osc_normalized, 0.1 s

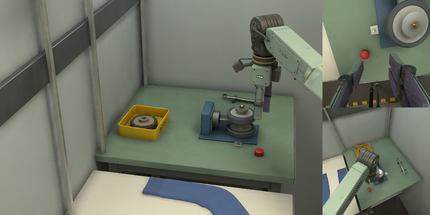R 633 -32 131, 0 0 -100, -25 -97 0, 44. Camera 726 1209 766, 14 -88 -45, -99 -14 -3

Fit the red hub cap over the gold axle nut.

[-0.007, 0.052, -0.096, 0.003, -0.003, 0.007, 0.27]
